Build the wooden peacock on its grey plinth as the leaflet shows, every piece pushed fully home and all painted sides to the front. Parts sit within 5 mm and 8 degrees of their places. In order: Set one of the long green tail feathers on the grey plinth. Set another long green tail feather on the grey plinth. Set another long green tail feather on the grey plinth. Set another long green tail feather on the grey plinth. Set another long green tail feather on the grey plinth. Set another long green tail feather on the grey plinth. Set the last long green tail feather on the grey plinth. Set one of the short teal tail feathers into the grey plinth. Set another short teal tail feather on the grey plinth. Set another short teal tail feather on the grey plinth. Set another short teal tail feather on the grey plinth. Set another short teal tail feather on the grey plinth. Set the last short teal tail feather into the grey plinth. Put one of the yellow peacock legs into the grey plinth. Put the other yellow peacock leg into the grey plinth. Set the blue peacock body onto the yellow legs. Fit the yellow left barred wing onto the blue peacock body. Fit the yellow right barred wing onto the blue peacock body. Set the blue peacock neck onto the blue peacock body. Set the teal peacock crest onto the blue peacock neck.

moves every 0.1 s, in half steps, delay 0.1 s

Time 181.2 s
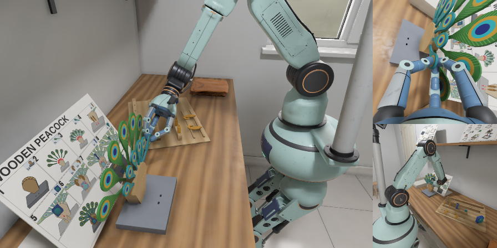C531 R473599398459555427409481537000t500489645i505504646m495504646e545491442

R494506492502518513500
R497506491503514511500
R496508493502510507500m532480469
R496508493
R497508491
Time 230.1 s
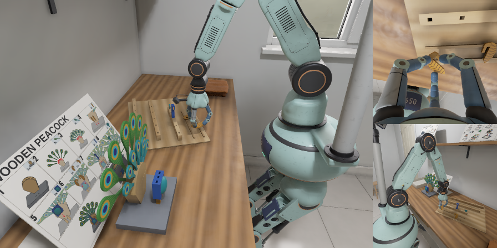C531 R514624461499600501520499598032t500482645i517509646m469517646e554485449

R497502482500436500500
R494502486498434499500
R491500489498436499500
R489500495498436499500
R485502500498434499500
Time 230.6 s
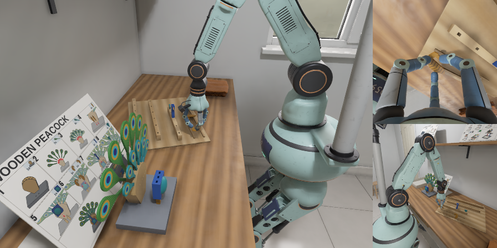C531 R513624457499600501460499592032t500482645i517509646m469517646e553485448

R484502504500436500500
R481500509500436500500
R478500512500436500500
R474502517500434500500
R471502521500434500500
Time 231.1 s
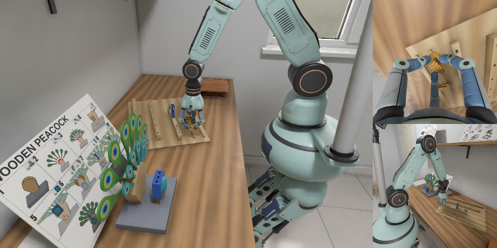C531 R507624459499600500415499552032t500482645i517509646m469517646e550487449

R467500526500436500500
R467502528500436500500
R463502535500436500500
R464504537500442500500
R470512531500456500500
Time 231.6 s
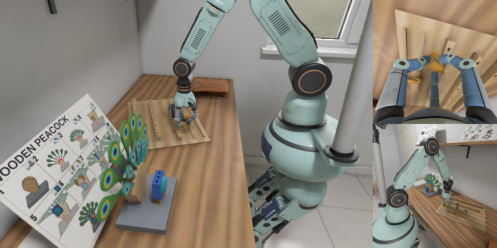C531 R498625467500600500400500494032t500482645i517509646m469517646e546492453

R481520521500472500500
R491514510
R498506501500496500500
hold
hold
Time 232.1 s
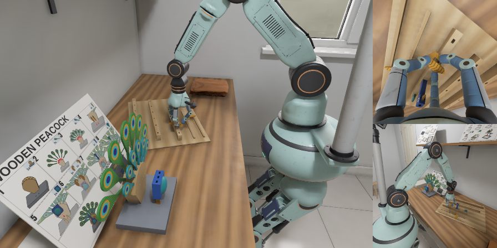C531 R495628470500600500403500476032t500482645i517509646m469517646e543495455

hold
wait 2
R500502500501502502500
R500506500501506502500
R502506499502506501500
R502506499502506501500
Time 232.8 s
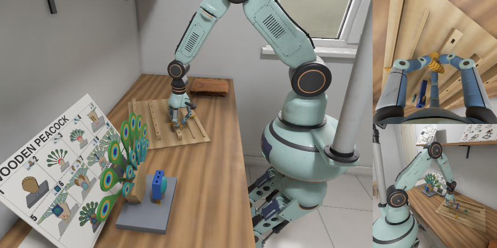C531 R495629470499600501402499479032t500482645i517509646m469517646e543495455

hold
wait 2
Rt500498499i502501499m497502500
hold
Rm496502501
Rt500496501i502502501m496502501
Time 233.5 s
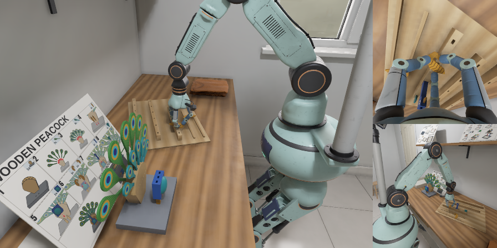C531 R495629470499600501402499481035t500481644i518509645m467518646e543495455

Rt500494502i503503501m497503500
Rt500494502i503503501
Rt500495501i503502501m498502500
Rt500496501i503502501
Ri503502501
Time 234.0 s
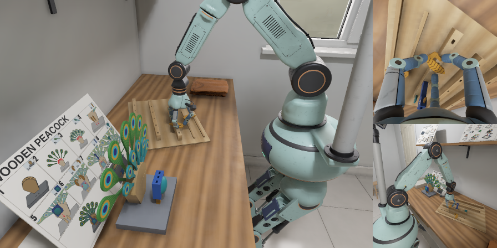C531 R495629470499600501402499481046t500474646i522513646m464521647e543495455

hold
hold
R500484500t500505500i496497500m511494500
R502466499500502500500
R512452495497508497500t500506500i495497500m511494500
R526452491490514491500t500505500i495498500m511493500
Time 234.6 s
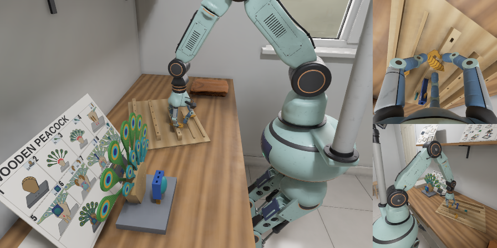C531 R495624470499600501402499482038t500476647i521512647m472517647e546491454

R547474481482528484500t500502500i498499500
R567496472475540478500t500505498i494497498m505497498
R573508463470548474500t500502500i498499500m505498500
R571508458469550472500t500503499i497498499m504498499
R564504454468550474500t500504499i495497498m507496498
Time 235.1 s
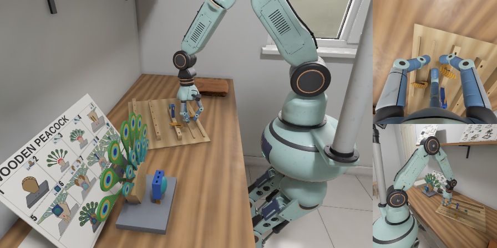C531 R511620462513597479402516514023t500482646i516509646m481511646e550489457

R554498451468552476500t500499500i501500500m501499500
R544494450466552475500t500498501i502501501
R535492452465552477500
R524488455467554478500
R514486458466554480500
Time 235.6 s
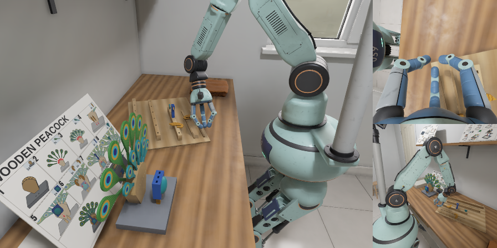C531 R523618448514582444424545547021t500481646i516509646m484509646e550491463

R506486464466554481500
R498486470468554482500
R490486476469556485500
R486488483469556486500
R481492494470556487500
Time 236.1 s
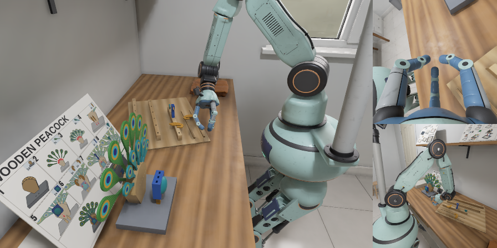C531 R523614439491561421462571559022t500481647i516509646m483509646e550495471

R474494505470558487500
R471498514472558490500
R472502525473558492500
R473506536475560493500
R474510546477560493500
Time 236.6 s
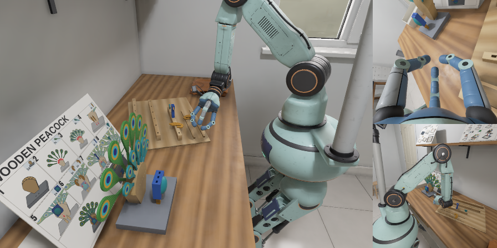C531 R514613443452542423500588547022t500481647i516509646m483509646e549502481

R477516556479560494500
R481522563481562492500
R488530574483562493500
R495540580487562496500
R497554574490556497500
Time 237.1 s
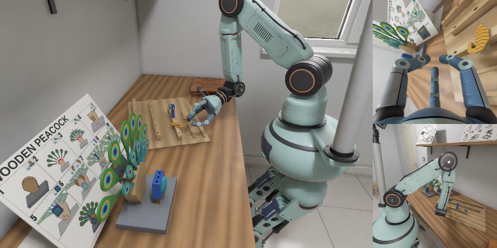C531 R508618461418534453526594522022t500481647i516509646m483509646e548513493

R495564559493546496500
R490556535497528497500
R490540514499514498500
R493520504
hold
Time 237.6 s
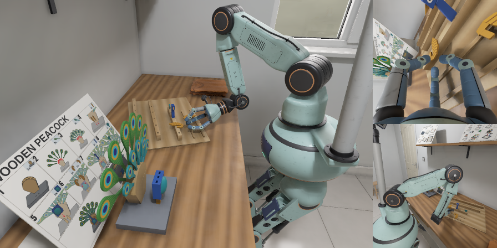C531 R506631473409534477533594508022t500481647i516509646m483509646e543527497

hold
hold
hold
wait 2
R492506500501494502500
R482512499501490502500
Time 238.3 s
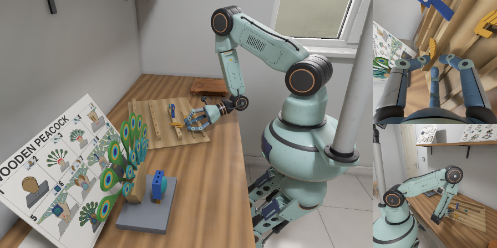C531 R505632473409534476532594509022t500481647i516509646m483509646e543527497

R474510496502492501500
R473502494
R476500495
R482500497
hold
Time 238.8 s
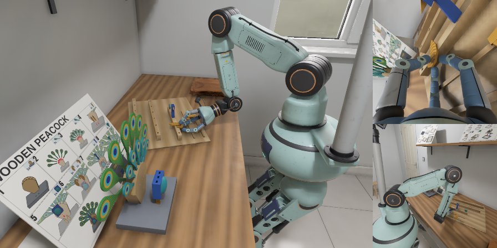C531 R499633472410534473532594511022t500481647i516509646m483509646e540527494

R498500499
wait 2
Rt500505500i496498500m504498500
hold
Rt500505500i496498500m504498500
Rt500505500i496498500m504498500
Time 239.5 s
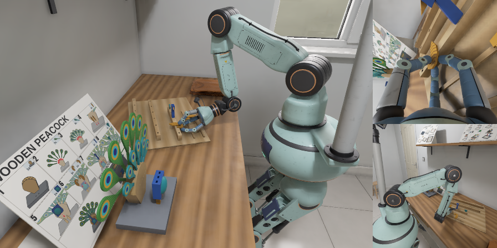C531 R498633472410534473532594511015t500485647i513508647m486508647e539527493

Rt500503500i496497500m504498500
Rt500500499i495497500m505497500
Rt500499499i495497499
Ri495497499m505497499
Ri495497500m505497500
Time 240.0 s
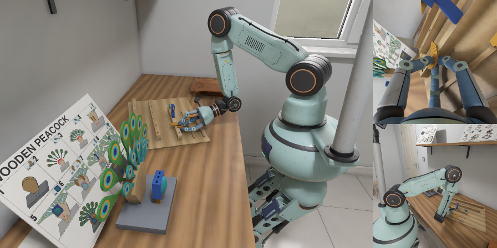C531 R498633472410534473532594511007t500485647i508505647m491505647e539527493

Ri499499499m502499499
Rt500508496i492495494m508495494
Rt500514493i485491488m515491488
Rt500517491i481489485m519489485
Ri482489487m518489487
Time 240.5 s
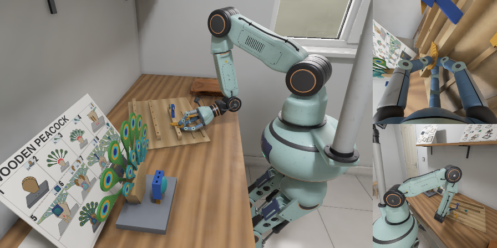C531 R498633472410533473532594511002t500486646i506503645m494503645e539527493

Rt500515492i482490487
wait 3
R500500500
R500496500
R500492500
R502490501
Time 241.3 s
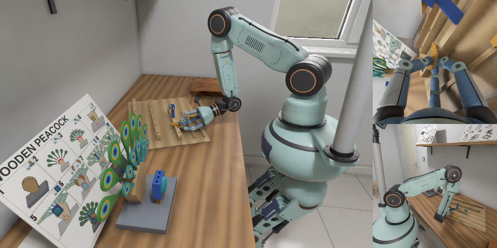C531 R498632472410533473532594511001t500487646i505503645m495503645e540526493

R500490500
hold
hold
hold
R502490501
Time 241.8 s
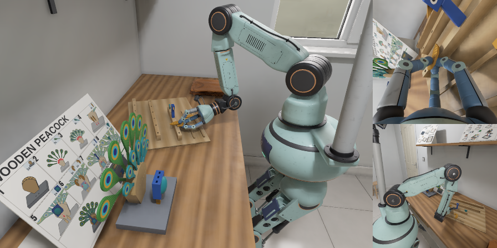C531 R498631472410534473532594511001t500487646i505503645m495503645e540525493

R504478501
R508462502
R510450501500498500500
R507444492504492499500
R502444478511484499500
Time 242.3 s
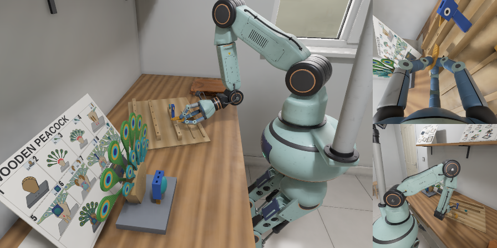C531 R500622472410534472532594512001t500487646i505503645m495503645e545513490

R495444455520470497500
R486444435528458496500
R484446422535450494500
R484452420537448494500
R482454420537448494500
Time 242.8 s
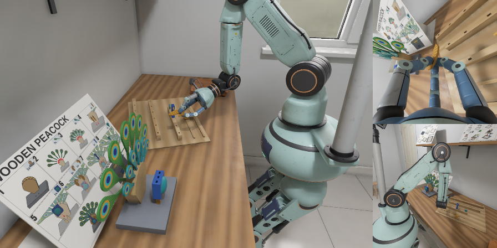C531 R498607455424546454525586544001t500487646i505503645m495503645e554491470

R481456417536448492500
R481458417536448492500
R481458415537446494500
R481458417535446494500
R481460417535448494500
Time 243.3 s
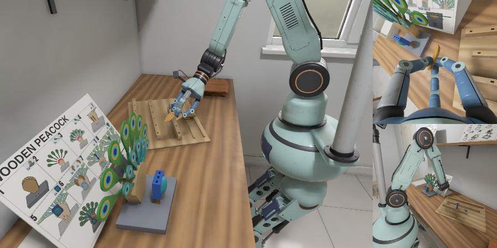C531 R494596432454569444499563578001t500487646i505503645m495503645e565478449

R481462417535448494500
R482460413537448494500
R482462413537448494500
R480462413538446492500
R481466415536448492500
